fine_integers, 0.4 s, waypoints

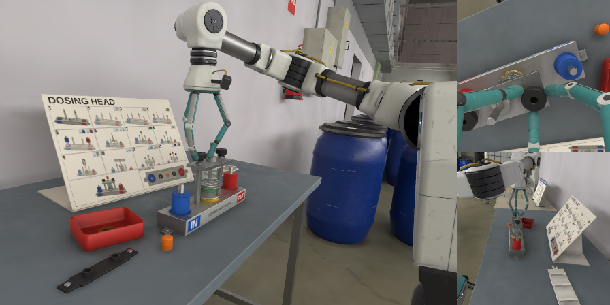R 524 -3 161, 0 -5 -100, 75 67 -3, 31, tips 0 -22 200, 19 11 200, -19 11 199. Base. Camera 113 584 308, 48 -85 -19, -86 -51 9
52380,-317,16135,12737,28465,-727,3128,0,-2168,19998,1930,1109,19987,-1916,1116,19940,0,0,0

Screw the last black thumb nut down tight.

52355,-331,16137,13689,27980,-657,2648,0,-2068,19898,1830,1109,19887,-1420,849,19937,1,-16,0
